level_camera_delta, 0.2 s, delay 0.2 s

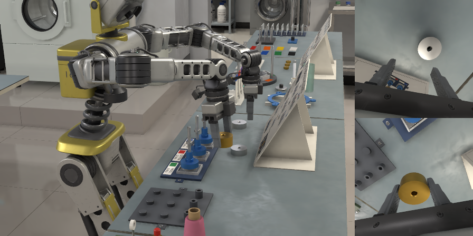R 118 598 1550, 12 99 -8, 56 0 83, 56. L 255 680 2034, 0 100 0, 7 0 100, 76. Base. Camera 1567, -1 32 95, 100 2 0

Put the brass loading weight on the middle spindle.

R469474599500500500488 L500500500 B500500500
